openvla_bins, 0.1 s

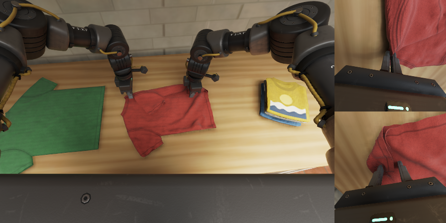R 115 -101 776, -1 37 93, 11 92 -37, 41. L -176 -79 758, 1 56 83, 10 82 -56, 5. Base. Head 0 60. Camera 644, 0 -50 -87

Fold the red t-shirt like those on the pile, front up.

128 128 128 128 128 128 87 128 128 128 128 128 128 10 128 128 128 128 128
